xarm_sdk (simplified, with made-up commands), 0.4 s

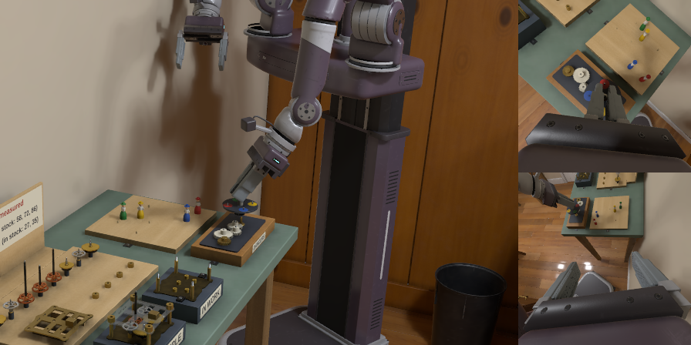R 309 -150 281, 47 50 -73, 70 -71 -4, 94. L 479 227 103, 52 -26 -81, -44 -90 0, 11. Base. Camera 1569 1516 779, -62 -70 -35, -76 64 6
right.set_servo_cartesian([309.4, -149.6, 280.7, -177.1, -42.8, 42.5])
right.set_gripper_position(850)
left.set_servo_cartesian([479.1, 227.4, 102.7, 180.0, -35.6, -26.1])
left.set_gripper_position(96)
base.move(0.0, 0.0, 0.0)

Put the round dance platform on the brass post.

right.set_servo_cartesian([309.9, -150.0, 280.5, -177.1, -42.8, 42.4])
left.set_servo_cartesian([474.2, 230.7, 100.2, 180.0, -35.4, -26.2])
left.set_gripper_position(54)
base.move(0.1, 0.0, 0.0)
